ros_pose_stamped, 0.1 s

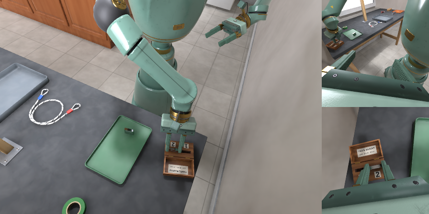R 625 -256 44, 44 -26 -86, -50 -86 1, 34. L 290 103 190, -4 -90 -43, -94 18 -29, 110. Camera 797 -444 624, -49 31 -81, 43 90 9
right_pose: {position: {x: 0.6250, y: -0.2563, z: 0.0440}, orientation: {x: 0.931, y: -0.250, z: 0.255, w: 0.072}}
right_gripper: {position: 0.0341}
left_pose: {position: {x: 0.2901, y: 0.1028, z: 0.1899}, orientation: {x: 0.477, y: -0.698, z: 0.426, w: 0.321}}
left_gripper: {position: 0.1100}

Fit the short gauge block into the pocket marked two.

right_pose: {position: {x: 0.6253, y: -0.2568, z: 0.0427}, orientation: {x: 0.933, y: -0.247, z: 0.251, w: 0.071}}
right_gripper: {position: 0.0464}
left_pose: {position: {x: 0.2904, y: 0.1029, z: 0.1898}, orientation: {x: 0.477, y: -0.698, z: 0.427, w: 0.321}}
